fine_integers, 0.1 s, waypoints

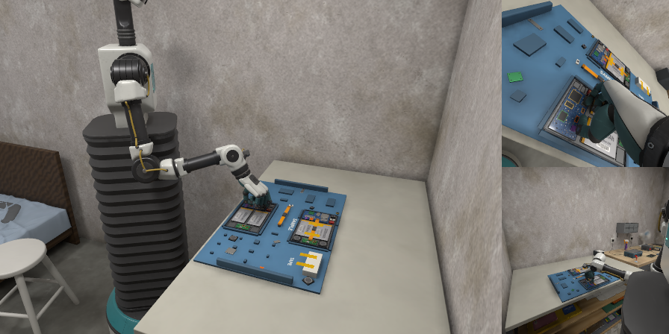R 428 -348 18, -8 4 -100, 86 -50 -9, 12, tips 18 28 107, 18 66 108, 7 44 74, -10 40 66, -21 39 59. Base. Camera 225 -1459 682, 15 90 -40, 99 -16 0
42768,-34824,1843,-26531,-15326,664,1199,1770,2784,10688,1791,6602,10814,652,4363,7354,-982,4024,6555,-2137,3883,5911,0,0,0

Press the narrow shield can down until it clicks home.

42427,-34963,-130,-26339,-15137,1077,1325,1837,2617,10704,1789,6622,10830,654,4370,7341,-984,4022,6621,-2126,3894,5982,-25,2,-3
